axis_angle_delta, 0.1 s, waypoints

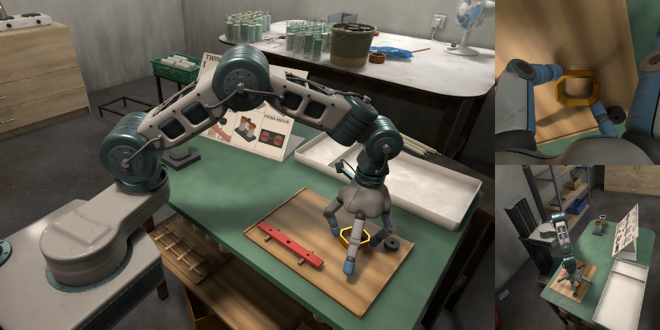R 485 -387 30, 0 0 -100, 22 -98 0, 64, tips 0 -41 158, 124 0 138, 0 42 158, -124 0 138. Base. Camera -123 -501 602, 68 48 -55, 58 -82 0

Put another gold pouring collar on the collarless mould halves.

position: 0.0 0.0 0.0; rotation: 0.47 -0.82 0.33 0.3; gripper: 4.7; thumb: 0.0 0.9 -0.3; index: -0.8 0.0 0.7; middle: 0.0 -1.5 -0.4; ring: 0.8 0.0 0.7
base: 0.0 0.0 0.0
